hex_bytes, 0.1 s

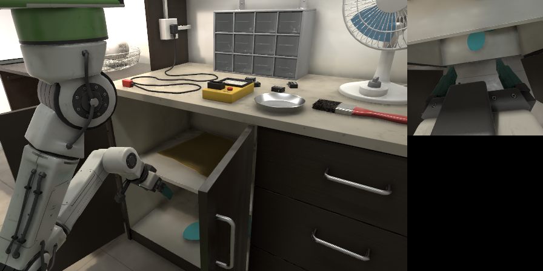R -170 563 786, 32 82 48, 84 -1 -54, 94. Camera 1018, -1 41 91, 100 2 0

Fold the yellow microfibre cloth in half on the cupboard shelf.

8B175A85F84880A78333C
